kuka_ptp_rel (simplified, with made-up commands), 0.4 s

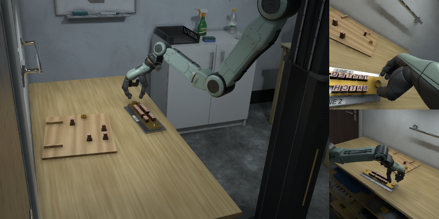R joints 59 23 84 24 -79 -40, 480 -474 70, 1 0 -100, 95 -30 1, 34, tips 20 29 149, 30 82 150, 8 82 150, -13 48 80. Torso joints 654. Base. Camera 795 1110 774, -26 -86 -43, -96 26 4

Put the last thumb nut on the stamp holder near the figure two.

PTP_REL {A1 -0.97, A2 0.36, A3 -0.45, A4 -0.47, A5 0.46, A6 0.82}
